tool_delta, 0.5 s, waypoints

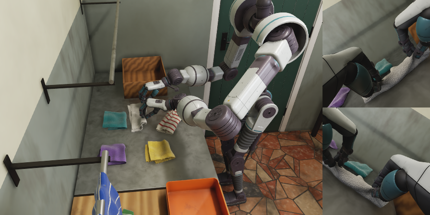R -119 1050 1466, -51 85 -15, -81 -53 -24, 0, tips 20 48 154, 27 68 156, 6 66 155. L -105 1051 1319, -52 85 6, 84 53 -13, 1, tips 19 -44 153, 30 -65 155, 6 -66 154. Base. Camera 1913, 0 60 80, 100 1 0

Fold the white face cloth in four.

R505466504499499500501t504527490i501480492m500492496 L506534505502500500499t504475491i499517493m500508496 B500500500
